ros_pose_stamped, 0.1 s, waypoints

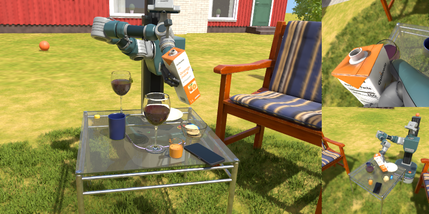R 686 -193 730, 71 50 -49, 23 -83 -51, 60, tips 14 10 124, 21 84 126, 4 85 125, -12 86 122, -27 84 109. Camera 1650 -708 973, -86 38 -33, 39 92 3
pose: {position: {x: 0.6860, y: -0.1934, z: 0.7299}, orientation: {x: -0.865, y: 0.006, z: -0.409, w: 0.292}}
gripper: {position: 0.0600}
thumb: {thumb_x: 0.0136, thumb_y: 0.0097, thumb_z: 0.1245}
index: {index_x: 0.0210, index_y: 0.0840, index_z: 0.1255}
middle: {middle_x: 0.0039, middle_y: 0.0854, middle_z: 0.1253}
ring: {ring_x: -0.0125, ring_y: 0.0858, ring_z: 0.1218}
little: {little_x: -0.0272, little_y: 0.0844, little_z: 0.1086}

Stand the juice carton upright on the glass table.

pose: {position: {x: 0.6173, y: -0.2350, z: 0.7232}, orientation: {x: -0.862, y: -0.106, z: -0.373, w: 0.326}}
gripper: {position: 0.0452}
thumb: {thumb_x: 0.0172, thumb_y: 0.0378, thumb_z: 0.1204}
index: {index_x: 0.0204, index_y: 0.0685, index_z: 0.1243}
middle: {middle_x: 0.0046, middle_y: 0.0755, middle_z: 0.1242}
ring: {ring_x: -0.0123, ring_y: 0.0824, ring_z: 0.1217}
little: {little_x: -0.0272, little_y: 0.0816, little_z: 0.1090}
